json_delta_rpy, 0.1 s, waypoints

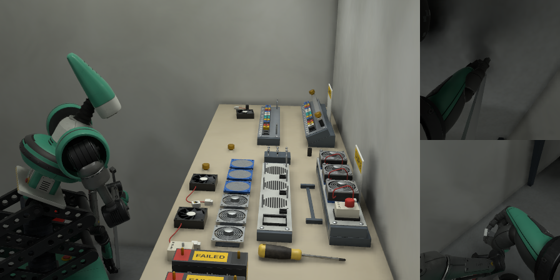R 340 308 430, -39 69 -61, 92 23 -32, 5, tips 14 32 124, 17 59 124, 7 45 63, -10 43 56, -22 42 51. L 356 354 114, 81 37 -45, 41 20 89, 29, tips 55 -104 74, 27 -143 97, 4 -153 101, -17 -142 101, -40 -123 85. Base. Camera -64 -2056 1509, 34 89 -31, 93 -36 -1

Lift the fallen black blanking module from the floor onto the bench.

{"right": {"position": {"x": -0.3, "y": -0.9, "z": 6.6}, "rotation": {"roll": 0.0, "pitch": 0.2, "yaw": 0.6}, "grip": 0.00, "thumb": {"thumb_x": 11.6, "thumb_y": 28.2, "thumb_z": -12.2}, "index": {"index_x": 3.5, "index_y": -22.8, "index_z": -10.0}, "middle": {"middle_x": -0.1, "middle_y": -0.4, "middle_z": 0.3}, "ring": {"ring_x": -0.3, "ring_y": -0.6, "ring_z": -0.2}, "little": {"little_x": 0.6, "little_y": 0.3, "little_z": 0.9}}, "left": {"position": {"x": 1.0, "y": -0.3, "z": 5.6}, "rotation": {"roll": 0.1, "pitch": -0.3, "yaw": 0.5}, "thumb": {"thumb_x": 0.1, "thumb_y": 0.0, "thumb_z": -0.1}, "index": {"index_x": 0.2, "index_y": -0.2, "index_z": 0.1}, "middle": {"middle_x": 0.0, "middle_y": 2.1, "middle_z": 2.3}, "ring": {"ring_x": -0.4, "ring_y": -3.0, "ring_z": -4.3}, "little": {"little_x": -0.1, "little_y": 0.1, "little_z": 0.2}}, "base": {"forward": -0.2, "left": 0.2, "turn_left": 0.0}}
